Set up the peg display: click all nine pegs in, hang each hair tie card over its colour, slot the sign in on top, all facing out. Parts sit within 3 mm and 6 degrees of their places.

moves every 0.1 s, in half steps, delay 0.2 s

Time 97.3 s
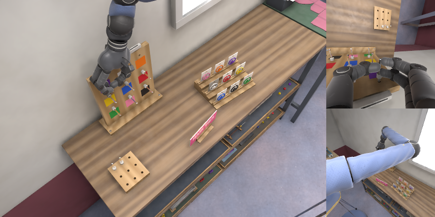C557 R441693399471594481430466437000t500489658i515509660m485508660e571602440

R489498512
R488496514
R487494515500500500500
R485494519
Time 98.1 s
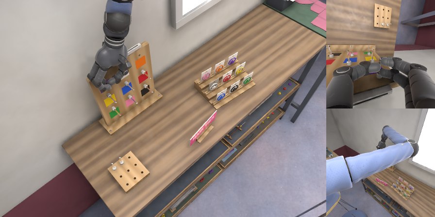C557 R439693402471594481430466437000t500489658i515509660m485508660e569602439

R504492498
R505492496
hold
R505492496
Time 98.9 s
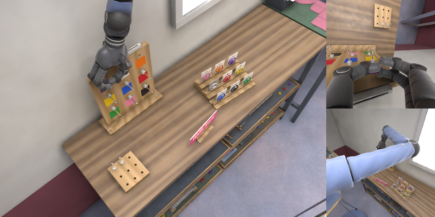C557 R439692402471594481430466437000t500489659i515509660m485508661e571602440

R501496498t500500499i500499500m500499500
R502496497t500498500i500501500m500502500
R503494495t500497500i500503500m500503500
R511484495t500496500i500505500m500505500
R516472494499502502500t500493500i500508500m500508500
R531464480487512505500t500495500
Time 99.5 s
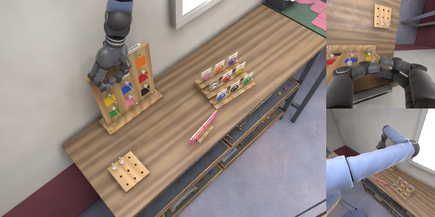C557 R440692401471594481430466437002t500486659i515511660m485510661e571601440

R545466462474524509500e581530530
R550482451460538516500e610562533
R544498445452548521500e630578529
R535516444449550521500e632590519
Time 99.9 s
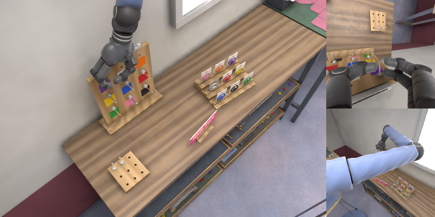C557 R447685397463590475425455451014t500481659i515518660m485517661e587606446

R523522448451546523500e618596504
R517532449452544521500
R514534454455542520500
R512538457458540520500
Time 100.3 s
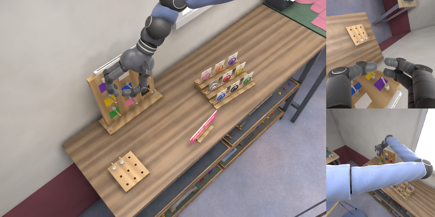C557 R453689386441572463424435497015t500481659i515518660m485518661e610625448

R511540459461540519500
R509544458461540519500
R506546458461538519500e565598454
R504550459461538519500e556600446
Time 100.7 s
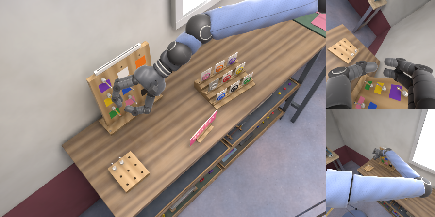C557 R455696377423553465437432537015t500481659i515518660m485518661e626645442

R502552458462540520500e547606433
R502556458461540519500
R502560458461542519500
R500562457461544519500
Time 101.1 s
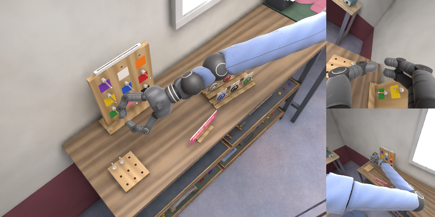C557 R455706369409534476459441570015t500481659i515518660m485518661e635666429

R498570453458546520500
R496574456457546521500e506628359
R494576455457546521500e495622347
R494580455458546520500e488614335
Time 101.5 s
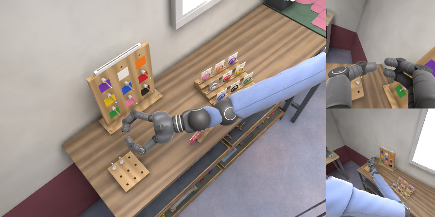C557 R454719362402518496490463592015t500481659i515518660m485518661e639691405

R497570462464542517500e486592346
R499556473472534513500
R501540481480524508500
R501526488487516505500
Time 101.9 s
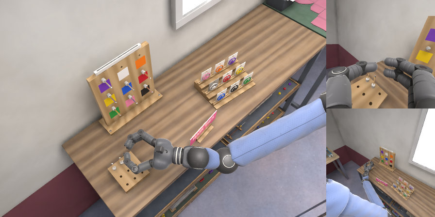C557 R453733355403508521521491597015t500481659i515518660m485518661e636709376

R500512493493510503500
hold
hold
hold
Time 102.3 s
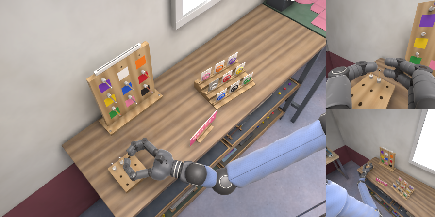C557 R453738353405507530530500595015t500481659i515518660m485518661e635713367

hold
hold
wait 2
R498510499
R496526499
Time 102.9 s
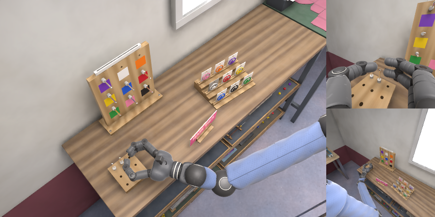C557 R453738353405507530530500595015t500481659i515518660m485518661e635713367

R492542502
R486550503e480502494
R475548505
R467538509
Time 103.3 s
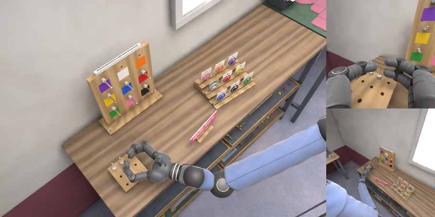C557 R451746354405507530530500595015t500481659i515518660m485518661e632714365

R467522509
R474508507
R487500501
hold
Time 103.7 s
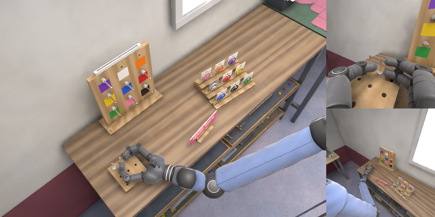C557 R445752356405507530531500595015t500481659i515518660m485518661e626715363

R501498498
hold
hold
hold
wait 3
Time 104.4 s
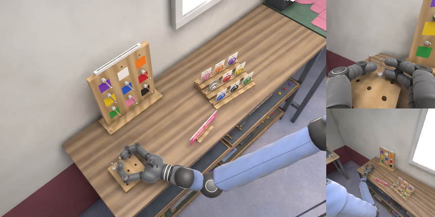C557 R444752356405507530531500595015t500481659i515518660m485518661e626715363

Rt500507500i500495500m500494500
R499498497
Ri500495500m500494500
Rt500504500i500495500m500494500
Rt500503500i500495500m500494500
Rt500504500i500495500
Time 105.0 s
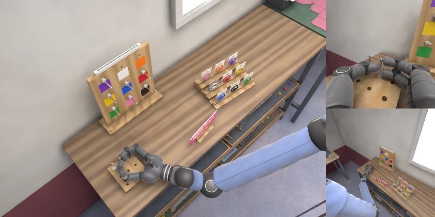C557 R444752356405507530531500595001t500488659i515512660m485511661e625715363

Rt500501498i500498499m500498498
Rt500503497i500498498m500497497
Rt500505496i500496497m500495497
Rt500506497
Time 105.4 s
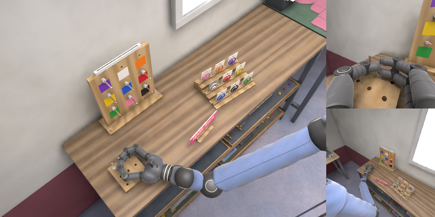C557 R444752356405507530531500595000t500488659i515510660m485508660e625715363

Ri500495498m500494498
Rt500507496m500494497
hold
Rt500508495i500494497m500493496
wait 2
R499482497
R501464498503498499500
R508448503511488495500t500507496i500495497m500494497e518476563
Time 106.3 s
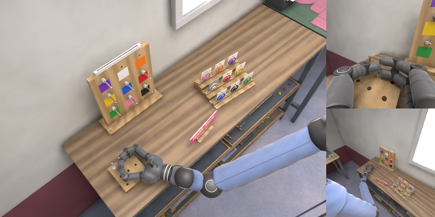C557 R444752356405507530531500595000t500489659i515510660m485508661e626715363

R519440511523476491500e533460602
R530432520533466486500e557452608
R538430523540460484500e568442613
R538428526543456483500t500508495i500494497e555418636
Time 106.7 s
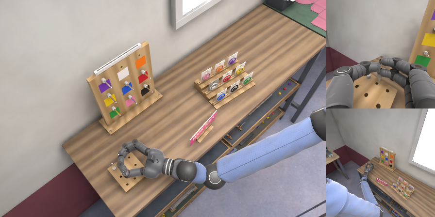C557 R447742357403509521520488597000t500489659i515510660m485508661e633708379

R538430530544454481500e536394657
R536434536545452480500
R534436540545452480500
R531438543545452480500
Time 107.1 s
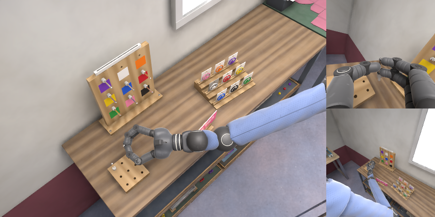C557 R455728363402519496488458590000t500489659i515510660m485508661e641689407

R528440541545452480500
R524444543542454480500
R520448545542456480500e469378585
R518448546542456480500
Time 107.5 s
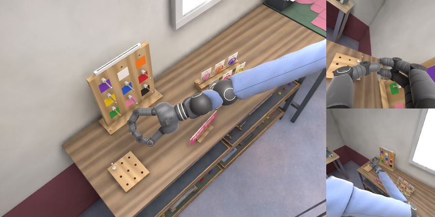C557 R461717371411537474455437563000t500489659i515510660m485508661e640665430

R512450547541456479500
R509454547539458481500
R505452549539458481500
R503456553541458479500
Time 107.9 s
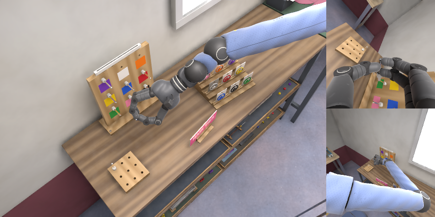C557 R465709380424554464436430531000t500489659i515510660m485508661e634648440

R499456555543458479500
R495456554543458479500e407402524
R489456560545456480500
R485458565546456478500
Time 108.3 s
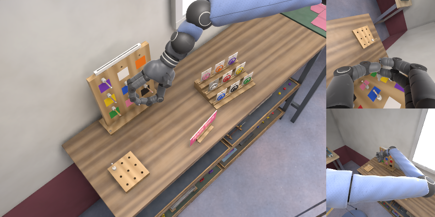C557 R466700392445576464423437485000t500489659i515510660m485508661e616625449

R483466558541460479500
R482472545533468483500
R484484530524480490500
R488488518514488493500
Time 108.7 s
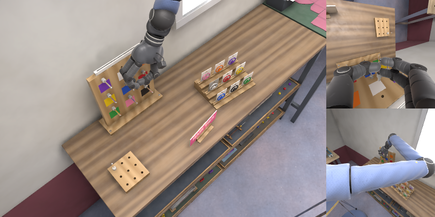C557 R463693406465590475427457447000t500489659i515510660m485508661e598609449

R493494510508494496500t500507496i500495498
Rt500506496i500496498m500495498
hold
hold
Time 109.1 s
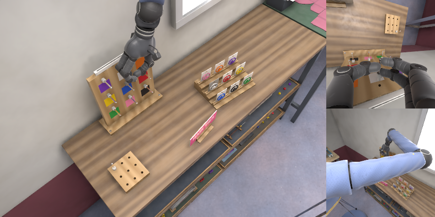C557 R461692410470594481430465438000t500489660i515510661m485508661e593605448

hold
hold
hold
hold
R493494503503498499500
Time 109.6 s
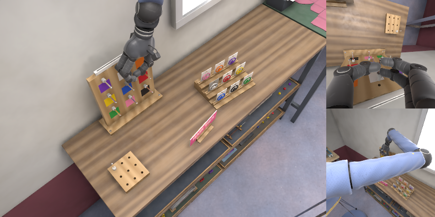C557 R461692410471594481430465438000t500489660i515510661m485508661e592605448

R486492510
R485496512
R490500508
R492502504
R492502502
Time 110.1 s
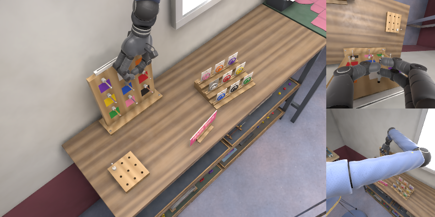C557 R459692412471594482430466437000t500489660i515510661m485508661e590605448

R492502502
R493500503
R496498502
R496498502
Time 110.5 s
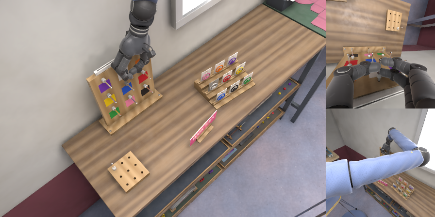C557 R457693414471594482430466437000t500489659i515510661m485508661e588605447

Ri500495497m500495497
Rt500507495
Rt500508495i500494497
hold
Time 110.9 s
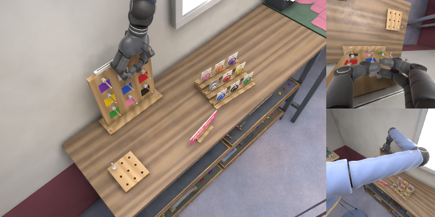C557 R457693414471594482430466437000t500489659i515510661m485508661e588605447

Rt500509494i500493496m500493496
R496496502t500513491i500489494m500490494
R494494506t500516489i500487492m500488493
R492494509
R489494509
R488492514m500487493
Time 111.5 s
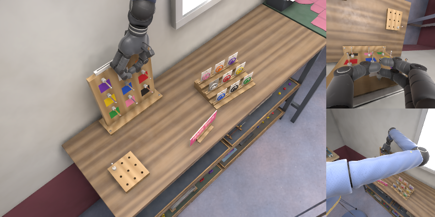C557 R456693415471594482430466437000t500489660i515510661m485508661e587605447

R484492516
R484492516
Rm500487491
hold
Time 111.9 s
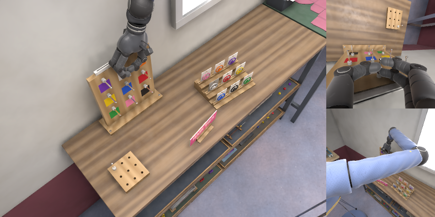C557 R455692416472594481430466437000t500489660i515510661m485508661e586605446

hold
R498492503
R505490496
R506490494
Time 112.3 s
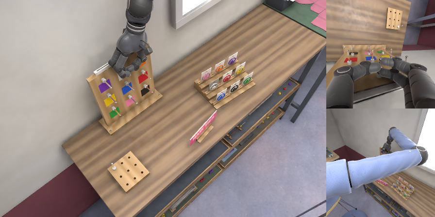C557 R455692416471594482430466437000t500489660i515510661m485508661e586605446

hold
hold
hold
hold
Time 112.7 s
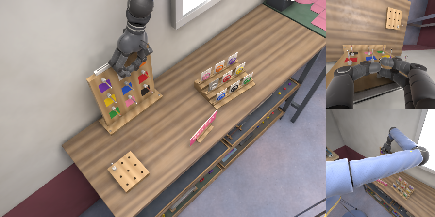C557 R455692416471594481430466437000t500489660i515509661m485508662e587605447

hold
R503492495t500508495i500493497m500493496
R502492497t500499500i500499500m500499500
R503492495t500498500i500502500m500502500
R506490494t500497500i500503500m500503500
R511484495t500496500i500505500m500505500
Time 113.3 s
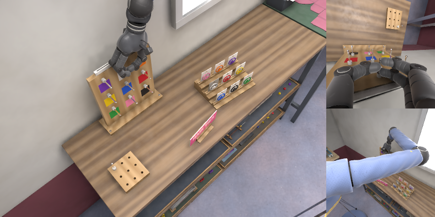C557 R455692416471594481430466437000t500488660i515509661m485508662e588604447

R514472493499502502500t500493499i500508500m500510499e519488508
R527464475488512507500m500508499
R537462452474524509500t500497499i500504500m500505499
R535480434461538515500
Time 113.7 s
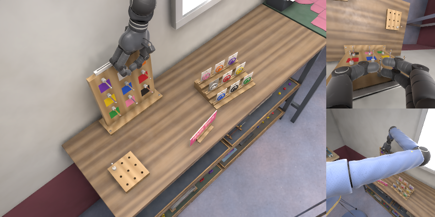C557 R458688415470593481430465438011t500482660i515516661m485515661e593603449

R524496422452548521500e609568510
R513516420449548521500e607578502
R501524426451546523500e595588492
R495532429452544521500
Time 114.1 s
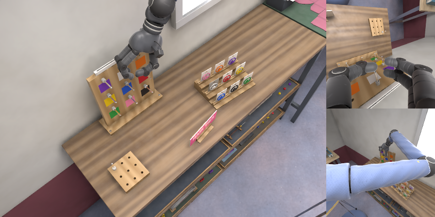C557 R463685401452582468422444473015t500481659i515518661m485518660e613615451

R491536434455542520500
R490540436457540521500
R491544438459540521500
R489544442459542521500
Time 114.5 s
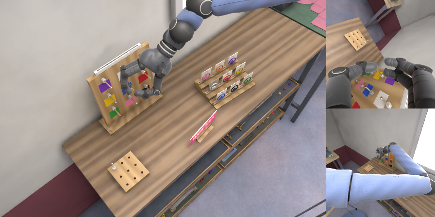C557 R462691387432563463429432517015t500481659i515518661m485518660e627635447

R485550439458542520500e544608445
R483554440458540520500
R481558439461542519500
R481562442461542519500
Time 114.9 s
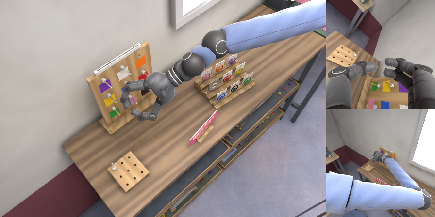C557 R459698377417545468445434551015t500481659i515518661m485518660e634650439

R481562442461542519500
R480568443459544521500e505632378
R477572441458546520500
R476578438458546520500
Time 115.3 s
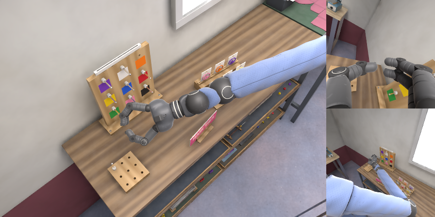C557 R454711364404525486474451583015t500481659i515518661m485518660e637682416

R477576441459546518500
R478576447462544518500e474606328
R483566457466538515500e470580347
R487558465471532514500e472560366
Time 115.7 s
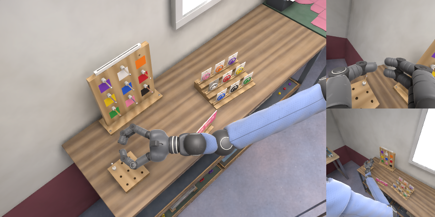C557 R449726353401512510507478597015t500481659i515518661m485518660e634706383

R493542474479524510500e479540399
R498528484487518505500e485526432
R500514493493510503500
hold
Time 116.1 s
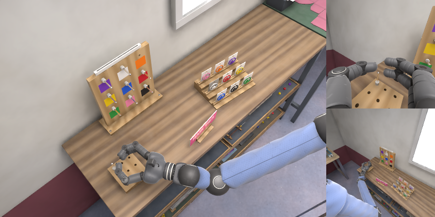C557 R446737348404507527527498596015t500481659i515518661m485518660e630715362

hold
hold
hold
hold
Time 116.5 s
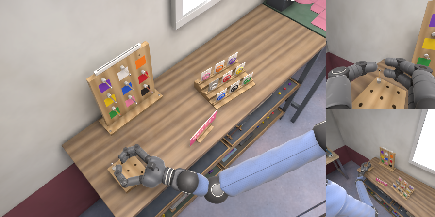C557 R446738347405507530530500595015t500481659i515518661m485518660e629716360

R499512497
R497528498
R493542500
R484546502
R475548505501500498500e470500492
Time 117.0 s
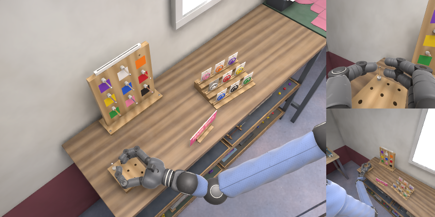C557 R446743348405507530530500595015t500481659i515518661m485518660e628716358

R467540509e462498496
R468522508
R474508507
R486500503
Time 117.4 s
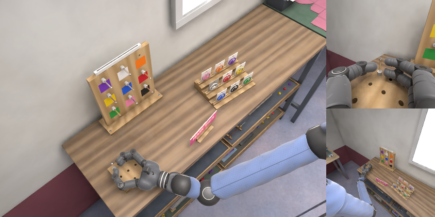C557 R439752350405507530530499595015t500481659i515518661m485518660e621717356

hold
hold
hold
hold
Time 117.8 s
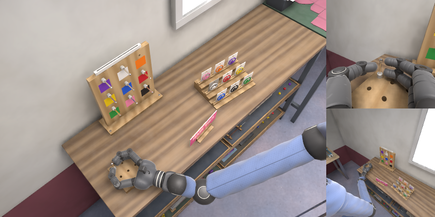C557 R438752350405507530530499595015t500481659i515518661m485518660e620716356

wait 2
Rt500507500i500494500m500494500
hold
Ri500494499
Rt500504499i500494499m500494499
Rt500503500i500494500m500494500
